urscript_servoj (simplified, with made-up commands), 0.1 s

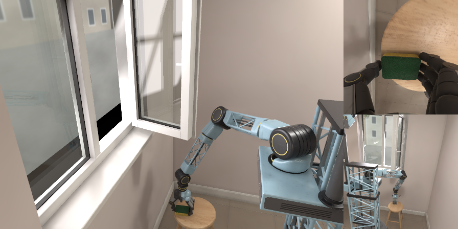R joints 54 97 33 85 -96 33 -148, 584 -267 477, -1 0 -100, -99 -12 1, 92, tips 0 -59 176, 30 55 178, 0 56 178, -30 55 178. Torso joints 604. Camera 305 1012 1773, 24 -88 -41, -96 -27 0
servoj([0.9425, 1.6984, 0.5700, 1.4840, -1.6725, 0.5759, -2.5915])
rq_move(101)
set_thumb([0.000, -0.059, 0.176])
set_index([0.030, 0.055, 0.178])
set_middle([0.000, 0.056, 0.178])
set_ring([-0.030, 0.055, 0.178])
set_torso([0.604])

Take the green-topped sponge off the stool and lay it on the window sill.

servoj([0.9429, 1.6947, 0.5698, 1.4882, -1.6728, 0.5758, -2.5890])
rq_move(119)
set_thumb([0.000, -0.050, 0.176])
set_index([0.030, 0.046, 0.178])
set_middle([0.000, 0.047, 0.178])
set_ring([-0.030, 0.046, 0.178])
